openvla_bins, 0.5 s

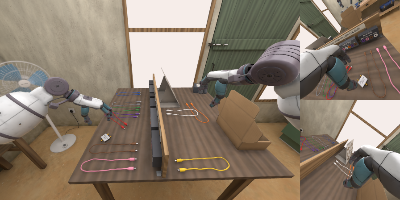R 267 -15 502, -4 70 72, -16 -71 68, 65, tips 21 15 153, 30 101 154, 6 100 155. L -291 112 616, 3 83 56, -94 22 -27, 78, tips 21 -9 153, 30 -107 155, 6 -108 154. Base. Head 0 31. Camera 1413, 0 -85 -52

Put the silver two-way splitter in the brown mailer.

128 128 128 128 128 128 140 128 128 128 128 128 128 128 128 128 125 148 147 122 162 155 167 128 128 128 128 128 128 128 128 128 128 128 128 128 128
